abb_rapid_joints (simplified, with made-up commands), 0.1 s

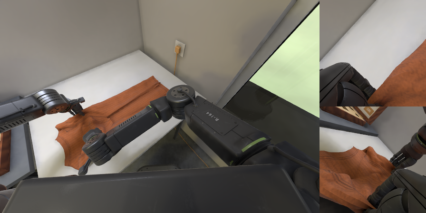R joints 71 -18 -105 102 -155 74 -100, 270 273 835, 10 12 -99, 61 78 15, 1, tips 12 29 105, 18 43 106, 2 43 106, -11 39 103, -23 40 92. L joints 97 84 -118 120 50 -63 80, 434 395 833, -12 -7 -99, -85 -50 14, 1, tips 12 -28 105, 16 -43 106, 2 -42 106, -10 -39 102, -23 -40 92. Torso joints 667. Base. Head -3 56. Camera 124 -1 1325, 56 -3 -83, -5 -100 0
T_ROB_R: MoveAbsJ [70.9,-17.6,-104.6,102.1,-154.7,73.6,-100.5], v10, fine, tool0;
T_ROB_R: g_MoveTo 1.2;
T_ROB_R: Set_thumb [12.3,29.2,105.5];
T_ROB_R: Set_index [17.8,43.1,105.8];
T_ROB_R: Set_middle [2.4,42.9,106.4];
T_ROB_R: Set_ring [-11.3,38.9,102.6];
T_ROB_R: Set_little [-22.7,39.9,91.9];
T_ROB_L: MoveAbsJ [97.5,84.0,-118.4,120.1,49.7,-63.3,79.9], v10, fine, tool0;
T_ROB_L: g_MoveTo 1.4;
T_ROB_L: Set_thumb [12.1,-28.4,105.1];
T_ROB_L: Set_index [16.2,-43.3,105.6];
T_ROB_L: Set_middle [1.7,-41.5,106.1];
T_ROB_L: Set_ring [-10.4,-38.6,102.5];
T_ROB_L: Set_little [-23.3,-39.6,91.8];
Set_torso [666.8];
Set_base [0.0,0.0,0.0];
Set_head [-3.0,56.1];

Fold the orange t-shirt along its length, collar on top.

T_ROB_R: MoveAbsJ [70.3,-17.7,-101.6,102.5,-152.6,76.1,-103.4], v150, fine, tool0;
T_ROB_R: g_MoveTo 0.0;
T_ROB_R: Set_thumb [14.7,52.4,96.6];
T_ROB_R: Set_index [16.4,30.6,101.0];
T_ROB_R: Set_middle [3.6,35.3,102.7];
T_ROB_R: Set_ring [-11.0,38.0,102.2];
T_ROB_R: Set_little [-22.6,39.9,91.9];
T_ROB_L: MoveAbsJ [98.8,85.2,-117.4,121.8,49.5,-65.3,79.2], v80, fine, tool0;
T_ROB_L: g_MoveTo 0.4;
T_ROB_L: Set_thumb [15.0,-50.6,96.6];
T_ROB_L: Set_index [17.0,-31.8,100.7];
T_ROB_L: Set_middle [3.5,-35.3,102.8];
T_ROB_L: Set_ring [-10.3,-38.2,102.3];
T_ROB_L: Set_little [-22.6,-40.0,91.7];
Set_torso [665.7];
